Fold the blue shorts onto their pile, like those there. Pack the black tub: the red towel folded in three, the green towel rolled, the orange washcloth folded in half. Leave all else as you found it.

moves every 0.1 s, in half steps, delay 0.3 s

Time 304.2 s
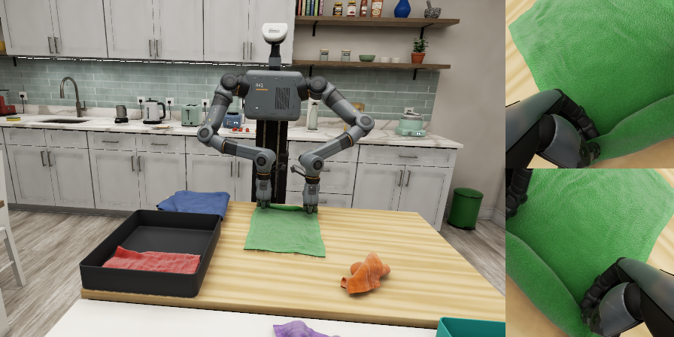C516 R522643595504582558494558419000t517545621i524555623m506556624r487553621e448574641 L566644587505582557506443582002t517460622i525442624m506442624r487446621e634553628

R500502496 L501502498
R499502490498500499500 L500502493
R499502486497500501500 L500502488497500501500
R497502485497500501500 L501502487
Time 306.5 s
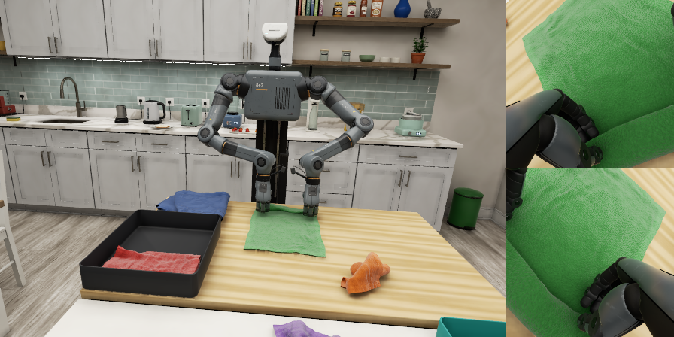C516 R521644586504589546494546412012t517533623i525561625m506561625r486561621e448574640 L566645581503588546506453588015t517469623i525438624m506437624r486438621e634554630

R499498495483500502500t500494500i501506500m500506500r499506500 L501500494485500503500t500505500i501494500m500494500r499494500
R499496495483500502500t500497500i500502500m500502500r500502500 L500498496483500502500t500502500i500498500m500498500r500498500
R500496496483500502500t500493500i501507500m500507500r499507500 L500496496483500502500t500505500i500495500m500495500r500495500
R500498496484500500500t500498500i500502500m500502500r500502500 L498496496484500500500t500502500i500498500m500498500r500498500e506500510
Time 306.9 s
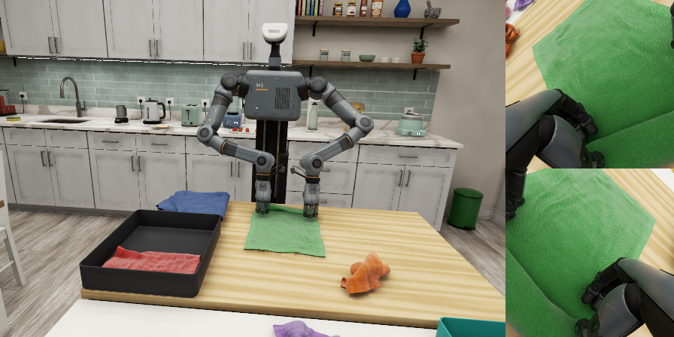C516 R521644584503593536493536407023t517527624i525566625m506566625r486567621e447574642 L566645580502593537506463593026t517474624i525432624m506432625r486432621e635555633

R499498497488500500500t500495500i500505500m500505500r500505500 L498498496488500500500t500504500i500496500m500496500r500496500
R498498499493500500500e496496500 L499498497492502502500t500503500
R500500500496500500500e497496498
L500500500498500499500
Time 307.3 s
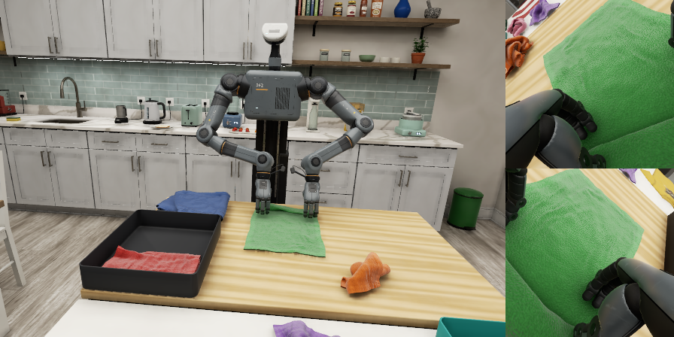C516 R521644583502596526493526404032t517523623i526571625m506571625r485572621e446575643 L566645579502596527506473596033t517478624i526428625m506428625r485428621e636555635

hold
hold
R501488503497500501500t500498500i500502500m500502500r500502500 L499490502497500501500t500502500i500498500m500498500r500498500
R502476508495500501500t500497500 L498478503494500503500t500503500r500497500
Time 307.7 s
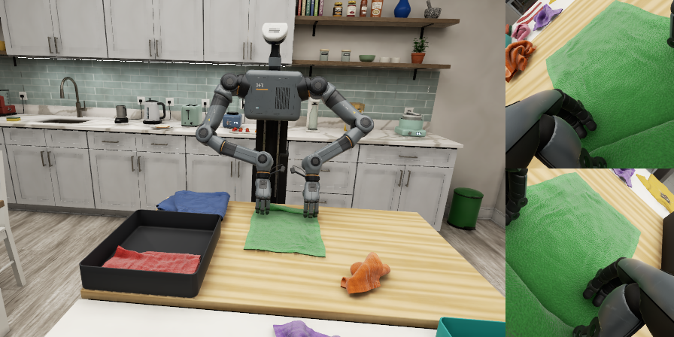C516 R521644583502597524493524403038t517520623i526574625m506574625r485575621e445574644 L566645578502597524507476597038t517480624i526426624m506426625r485426621e637555636

R502468513490500501500t500495500i500504500m500504500r500504500 L500470507490500501500t500505500i500496500m500496500r500495500
R502466517487500502500t500498500i500502500m500502500r500502500 L501468510486500501500t500502500i500498500m500498500r500498500
R502470517485500503500t500495500i500505500m500505500r500505500 L500472512485500503500t500505500i501494500m500494500r500495500
R502474517485500503500t500498500i500502500m500502500r500502500 L501476514483500502500t500502500i500498500m500498500r500498500
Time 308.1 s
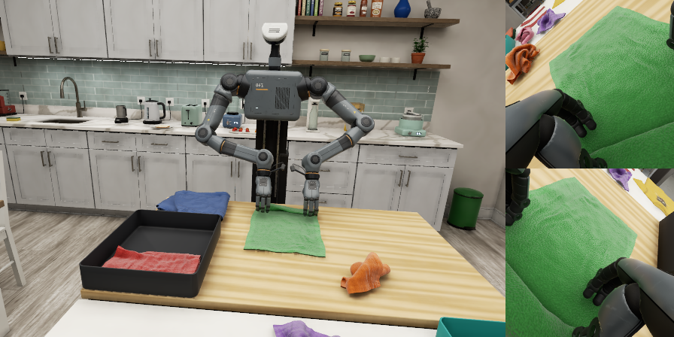C516 R521640584502598520492520402043t517517623i526576625m506577625r485577621e444574645 L566641579501598520507480598043t517483624i526424625m506424625r485423621e639554638

R501478514483500502500t500493500i501506500m500506500r499506500 L500478516481500501500t500507500i501494500m500494500r499494500
R503480515481498501500t500498500i500502500m500502500r500502500 L500480516481500501500t500502500i500498500m500499500r500498500
R502482517481498501500t500493500i501506500m500506500r499506500 L501484519481500501500t500507500i501494500m500494500r499494500
R502484517480500502500t500498500i500502500m500502500r500502500e490500513 L500486521480500502500t500502500i500498500m500498500r500499500
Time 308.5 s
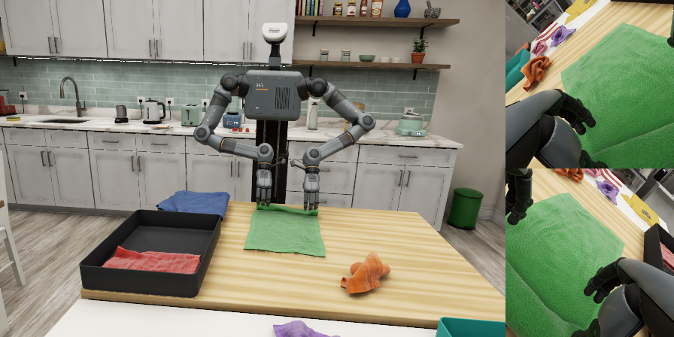C516 R521634587500600510492510401050t517514623i527580625m506580625r484580621e442574648 L566636581500600509507491599050t517486624i527420625m506420625r484420621e641553642

R501490522480500502500t500493500i501506500m500507500r499507500e492500514 L500488523480500502500t500507500i501494500m500493500r499494500
R501492522481500501500t500498500i500502500m500502500r500502500e493500517 L502492524480502502500t500502500i500498500m500498500r500498500
R502496524481500501500t500493500i501506500m500506500r499506500e494502518 L503496527481500501500t500507500i501493500m500493500r499493500
R502496529483500502500t500498500i500502500m500502500r500502500 L502498529483500502500t500502500i500498500m500498500r500498500
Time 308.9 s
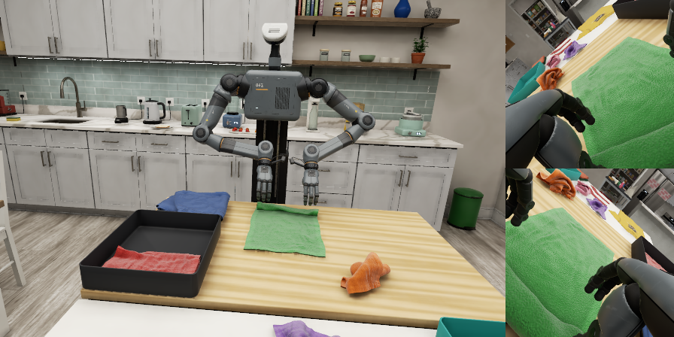C516 R521630591499600493493493401062t517508624i527586625m506586625r484586621e439574652 L566632585499600493507507600062t517492624i527414625m506414625r484414621e643552651

R501498533483500502500t500493500i501507500m500507500r499507500 L500498532485500503500t500507500i501493500m500493500r499493500
R501498533483500502500t500498500i500503500m500503500r500502500 L501498533485500503500t500503500i500498500m500497500r500497500
R502502532486500501500t500493500i501507500m500507500r499507500 L502500532486500501500t500508500i501493500m500493500r499493500
R502502529488500500500t500497500i500503500m500503500r500503500 L503502530487500499500t500503500i500497500m500497500r500497500
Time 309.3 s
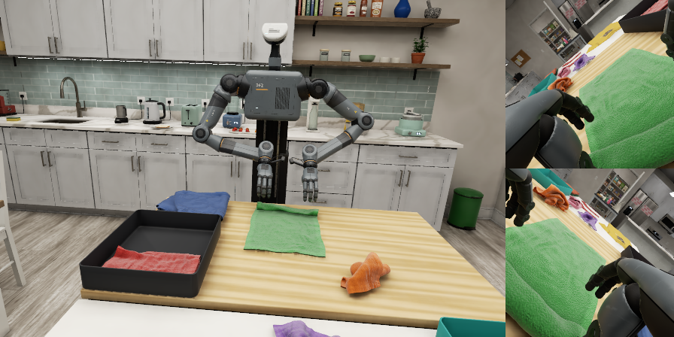C516 R522629595498598481493481402071t517503624i528590625m506591625r483591621e439575655 L566631589498598481507519598071t517497624i528410625m506409625r484409621e644552656

R501502522491500499500t500494500i500505500m500505500r499506500 L501504522490500501500t500505500i501495500m500495500r500495500
R500502516495500501500r500503500 L501502514495500501500
R500502507497500501500 L500502507
hold
